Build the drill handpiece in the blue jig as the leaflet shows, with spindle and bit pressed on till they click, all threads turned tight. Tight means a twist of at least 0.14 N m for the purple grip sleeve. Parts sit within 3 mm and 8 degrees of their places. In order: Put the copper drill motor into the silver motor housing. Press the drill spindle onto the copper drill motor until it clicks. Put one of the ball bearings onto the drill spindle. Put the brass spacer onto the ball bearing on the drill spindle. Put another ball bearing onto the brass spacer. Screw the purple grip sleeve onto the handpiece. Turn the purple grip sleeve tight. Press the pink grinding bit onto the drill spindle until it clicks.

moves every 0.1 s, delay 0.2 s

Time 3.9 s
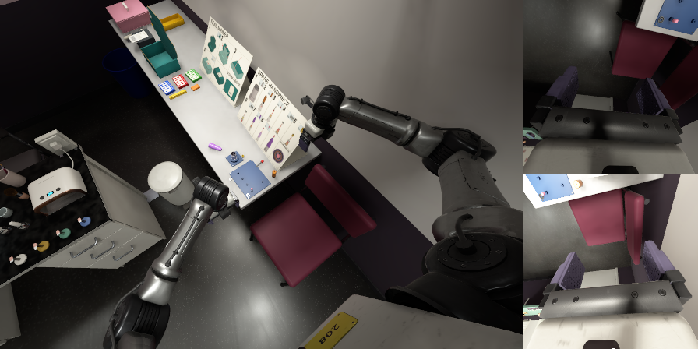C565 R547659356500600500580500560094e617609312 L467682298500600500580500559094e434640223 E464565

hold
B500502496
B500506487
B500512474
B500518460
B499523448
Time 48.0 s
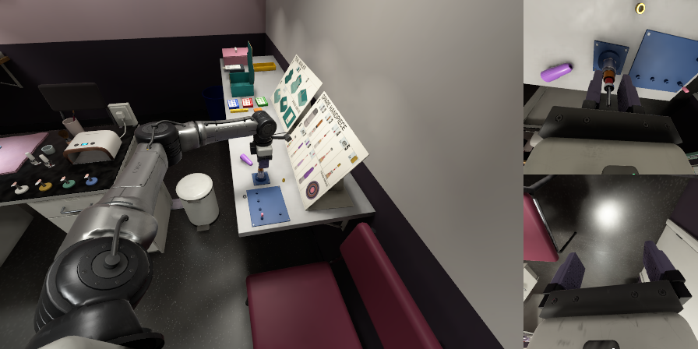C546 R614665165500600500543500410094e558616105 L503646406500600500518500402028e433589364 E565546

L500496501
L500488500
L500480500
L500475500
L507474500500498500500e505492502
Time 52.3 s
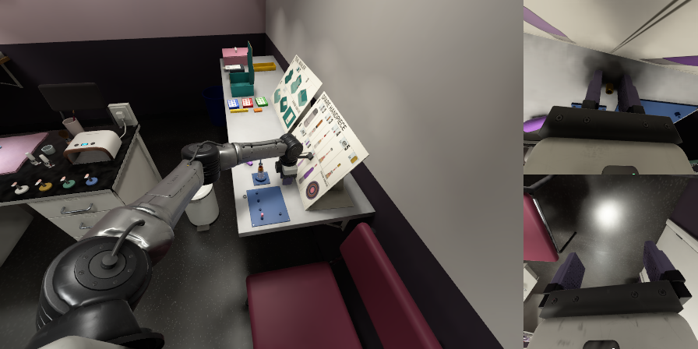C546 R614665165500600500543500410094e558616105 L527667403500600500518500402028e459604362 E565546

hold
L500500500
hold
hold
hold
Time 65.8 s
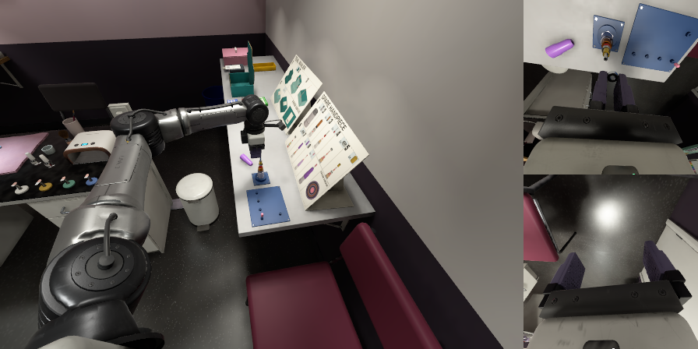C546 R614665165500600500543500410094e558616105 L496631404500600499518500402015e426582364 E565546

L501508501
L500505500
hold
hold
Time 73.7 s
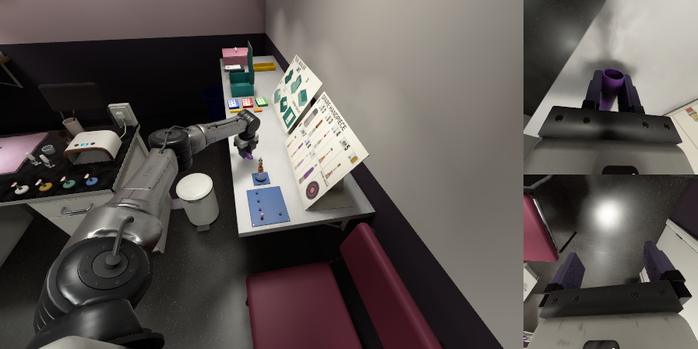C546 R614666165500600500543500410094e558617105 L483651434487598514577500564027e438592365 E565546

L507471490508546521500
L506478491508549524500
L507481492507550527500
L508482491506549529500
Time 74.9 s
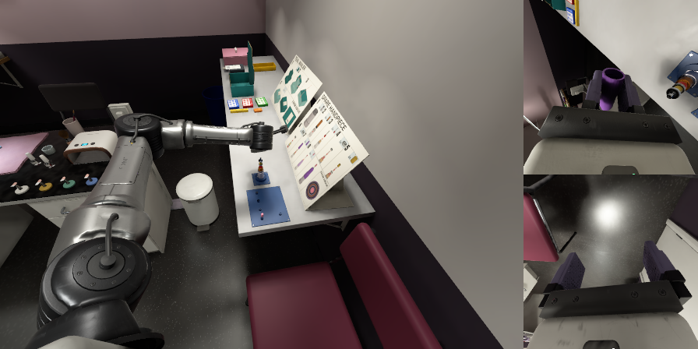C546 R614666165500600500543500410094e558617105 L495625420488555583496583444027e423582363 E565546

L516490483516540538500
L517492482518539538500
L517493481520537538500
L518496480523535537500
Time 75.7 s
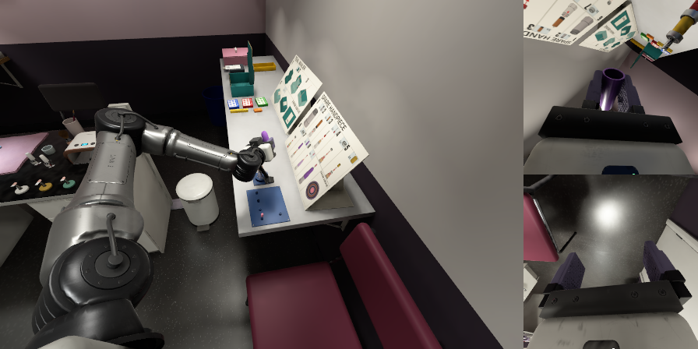C546 R614666165500600500543500410094e558617105 L509620405544519588411523539027e414577360 E565546

L509520488509510510500
L505520494503504504500
L502516498
L500509500
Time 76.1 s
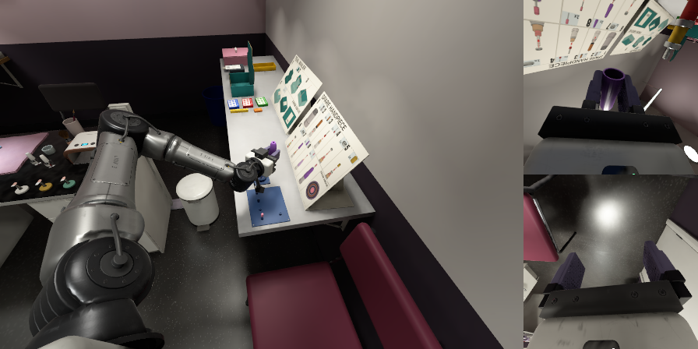C546 R614666165500600500543500410094e558617105 L513627400556514581418500557027e416580361 E565546

hold
hold
L500500500
hold
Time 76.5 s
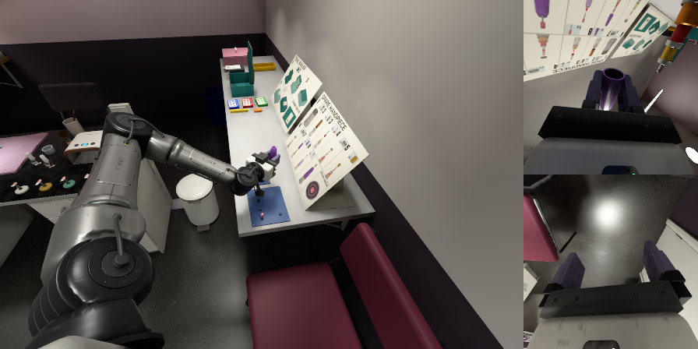C546 R614666165500600500543500410094e558617105 L513629400557514581418500557027e417581361 E565546

L497500503
L492500507501500499500
L486500510
L484500512501500499500
L483500513
L483501513501500499500
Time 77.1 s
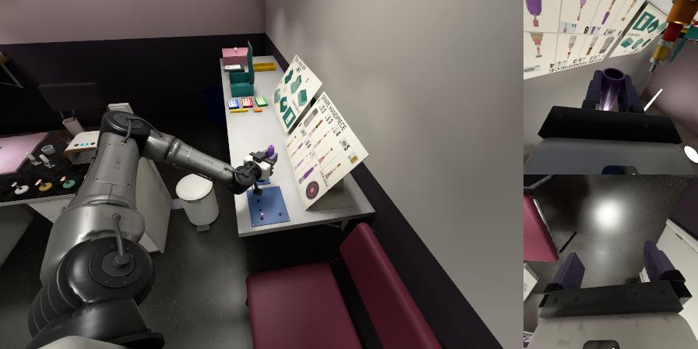C546 R614666165500600500543500410094e558617105 L509629402557513581418500557027e414579360 E565546

L485501511
L488502509501499499500
L492504506
L497508503
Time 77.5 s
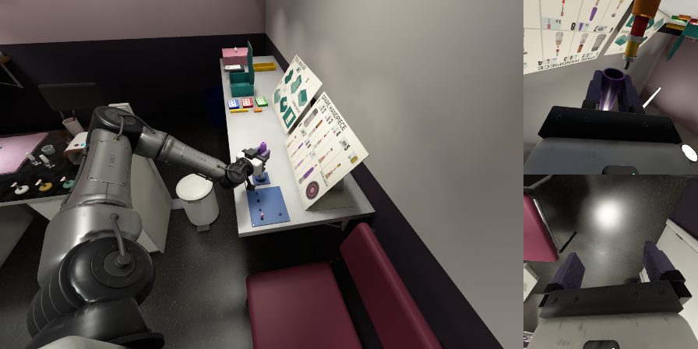C546 R614666165500600500543500410094e558617105 L503630407557511581418500557027e412576359 E565546

L499511501
L500515499
L500518499
L500521500
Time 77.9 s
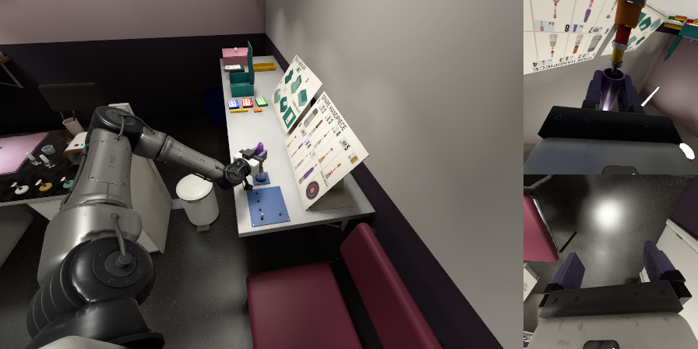C546 R614666165500600500543500410094e558617105 L502633409556511582418501557027e413578359 E565546

L500522500
L500523500
L500521499
L500516500
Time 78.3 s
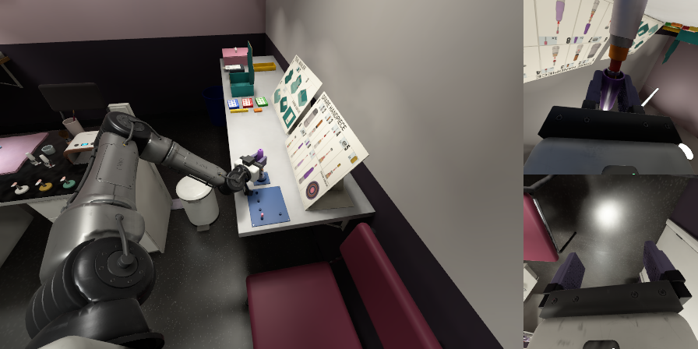C546 R614666165500600500543500410094e558617105 L502642408556511582418501557027e416583360 E565546

L500511500
L500508501
L500505500
hold
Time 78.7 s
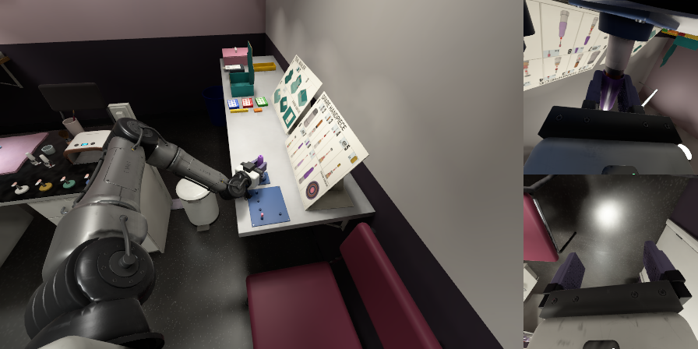C546 R614666165500600500543500410094e558617105 L502648408556511582418501557027e418586361 E565546

hold
L499502500500500500521
hold
hold
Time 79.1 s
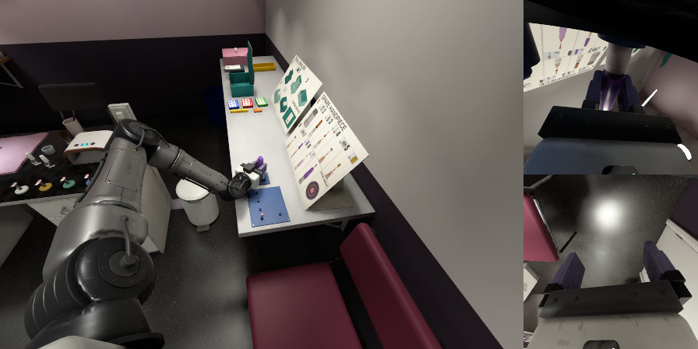C546 R614666165500600500543500410094e558617105 L502648408556510582418501557027e418586361 E565546

hold
hold
hold
L499496497
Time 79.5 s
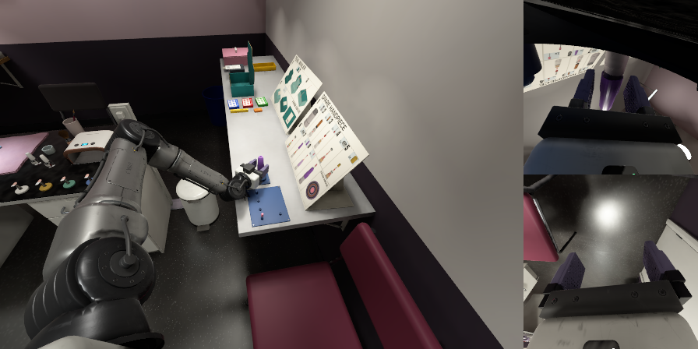C546 R614666165500600500543500410094e558617105 L501649408556510582418501557048e418586361 E565546

L495490492
L492479489
L492466490
L494459494495496493500
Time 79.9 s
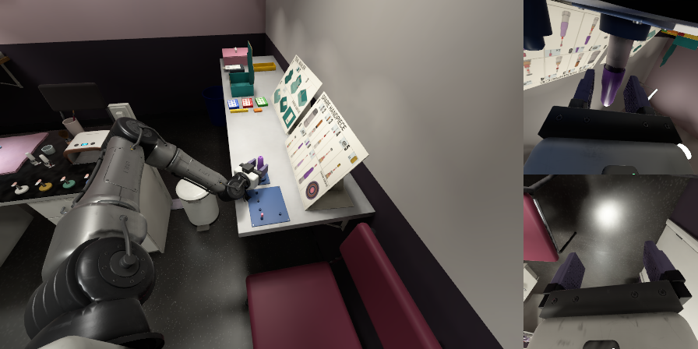C546 R614666165500600500543500410094e558617105 L500645406556510582418501557048e416583360 E565546

L496461497485488481500
L496469499477480470500
L497478500474474463500
L496485501475472459500
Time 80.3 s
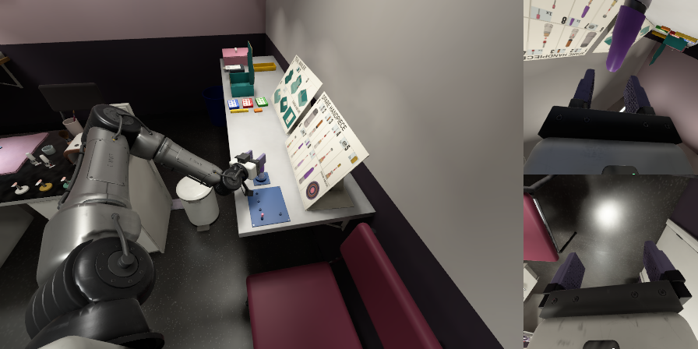C546 R614666165500600500543500410094e558617105 L498630404546514588414530541048e411574358 E565546

L497487501476471458500
L497488501478470458500
L498488501480469457500
L499488502482468457500
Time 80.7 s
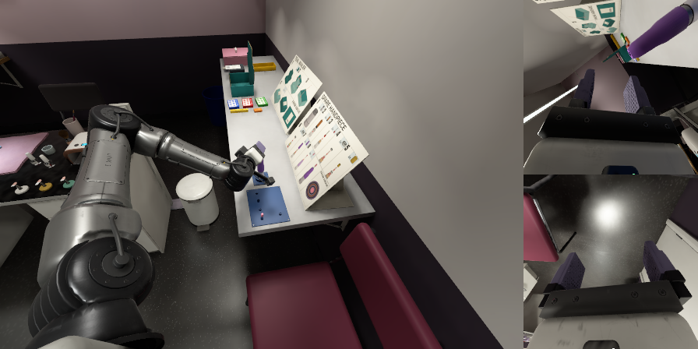C546 R614666165500600500543500410094e558617105 L496624404520526594441580490048e413576360 E565546

L500488503483467457500
L500489503484466458500
L502490504486464459500
L503495505487463460500
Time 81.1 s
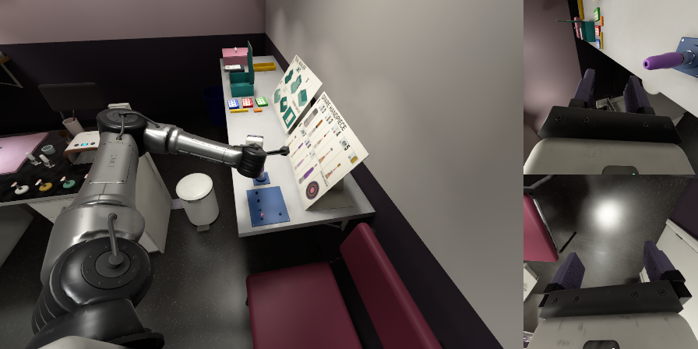C546 R614666165500600500543500410094e558617105 L496619405498544590509590456048e418579361 E565546

L505502507488461461500
L505509506488460462500
L504514504489459463500e515505504
L503516502489457465500
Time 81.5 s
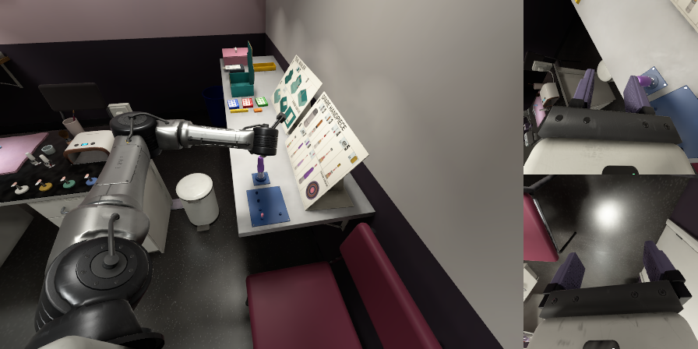C546 R614666165500600500543500410094e558617105 L498619408483565574575557467048e425582363 E565546

L502516500489455466500
L502518499489454469500
L502517499488453471500
L503517498487453473500
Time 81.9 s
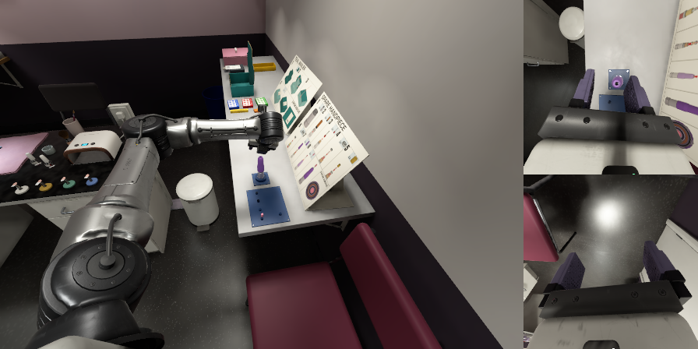C546 R614666165500600500543500410094e558617105 L498626408479584550597513519048e429584364 E565546

L502517497486452475500
L502517497485453478500
L503517497484454481500
L503519497485462486500e501502500
